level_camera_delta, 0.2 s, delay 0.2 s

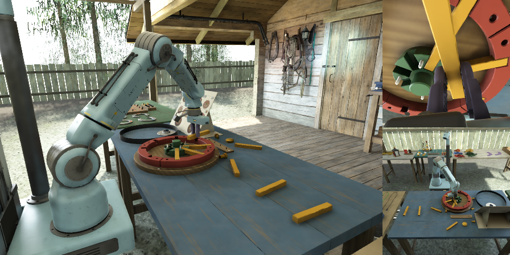R 6 300 1028, 0 100 0, 71 0 -70, 17. Base. Camera 413, -1 25 97, 100 3 0

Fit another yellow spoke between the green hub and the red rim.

R459511561500494500483 B500500500
